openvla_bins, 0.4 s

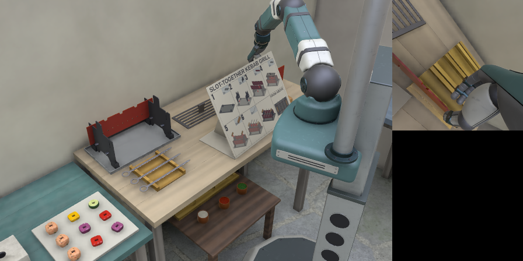R 308 -282 1942, 44 82 36, -60 -4 80, 24, tips 15 27 124, 21 66 125, 4 66 125. Base. Camera 1042, -2 -81 -59

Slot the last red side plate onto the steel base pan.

137 126 133 127 128 126 64 128 128 128 128 128 128 128 128 128 128 128 128
